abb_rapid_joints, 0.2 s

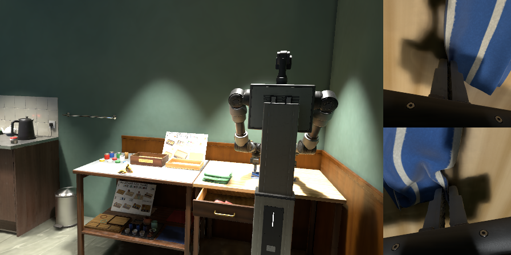R joints 29 -8 -15 52 10 -80 -104, 574 -132 826, 3 -3 -100, 93 37 1, 8. L joints 24 -4 -13 61 -14 -84 -60, 546 139 826, 1 0 -100, -100 -5 -1, 2. Torso joints 939. Base. Camera -1644 58 1423, 95 28 -12, 28 -96 3
T_ROB_R: MoveAbsJ [28.9,-7.9,-15.1,51.6,9.7,-80.3,-104.4], vmax, fine, tool0;
T_ROB_R: g_MoveTo 7.9;
T_ROB_L: MoveAbsJ [24.2,-4.1,-12.9,60.6,-14.2,-84.2,-59.8], vmax, fine, tool0;
T_ROB_L: g_MoveTo 2.5;
Set_torso [939.2];
Set_base [0.0,0.0,0.0];

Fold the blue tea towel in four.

T_ROB_R: MoveAbsJ [25.3,-7.0,-15.4,60.7,11.5,-84.4,-103.1], vmax, fine, tool0;
T_ROB_R: g_MoveTo 7.6;
T_ROB_L: MoveAbsJ [22.1,-3.9,-12.4,67.0,-15.2,-87.4,-59.7], vmax, fine, tool0;
T_ROB_L: g_MoveTo 3.0;
